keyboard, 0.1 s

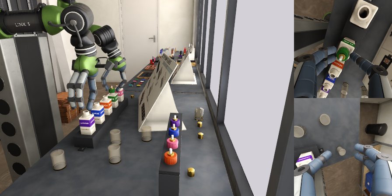R -187 195 541, -7 90 -43, -17 -43 -89, 52, tips 0 -35 145, 12 34 146, -12 34 146. L -169 247 905, -22 97 -3, 97 22 12, 30, tips 0 24 145, 12 -23 146, -12 -24 146. Base. Camera 377, -1 32 95, 100 2 0

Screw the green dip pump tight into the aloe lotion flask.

L> a1 w1 q13 z4
